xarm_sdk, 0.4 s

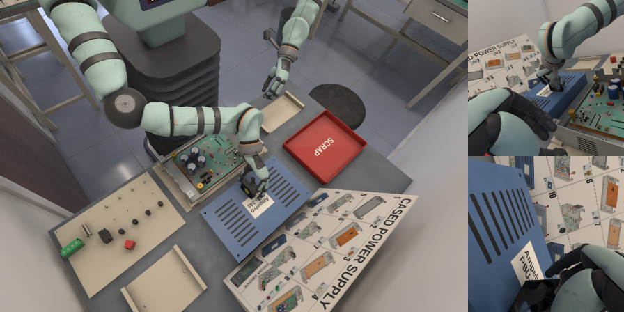R 576 -109 74, 10 -45 -89, 99 3 10, 44, tips 13 0 104, 12 78 105, 5 36 62. L 381 127 152, -13 -49 -86, -83 53 -18, 20, tips 13 -23 104, 18 -56 105, 4 -55 106. Base. Camera 699 -352 731, -31 37 -88, 65 75 8
right.set_servo_cartesian([576.2, -109.1, 74.0, 173.5, 26.5, 88.8])
right.set_gripper_position(468)
right.move_thumb(13.0, 0.3, 104.3)
right.move_index(12.5, 78.2, 105.4)
right.move_middle(5.1, 36.3, 61.6)
left.set_servo_cartesian([380.8, 126.6, 152.2, -168.0, -28.3, -128.5])
left.set_gripper_position(212)
left.move_thumb(12.5, -22.9, 104.4)
left.move_index(18.1, -55.9, 105.3)
left.move_middle(3.6, -55.3, 105.6)
base.move(0.0, 0.0, 0.0)

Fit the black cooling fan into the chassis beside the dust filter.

right.set_servo_cartesian([576.9, -111.6, 77.1, 175.9, 18.1, 89.7])
right.set_gripper_position(467)
right.move_thumb(12.5, -0.3, 104.3)
right.move_index(12.4, 78.7, 105.3)
right.move_middle(5.1, 36.8, 63.1)
left.set_servo_cartesian([380.9, 126.5, 152.1, -168.0, -28.2, -128.5])
left.set_gripper_position(211)
left.move_thumb(12.2, -22.5, 104.6)
left.move_middle(3.7, -55.6, 105.6)
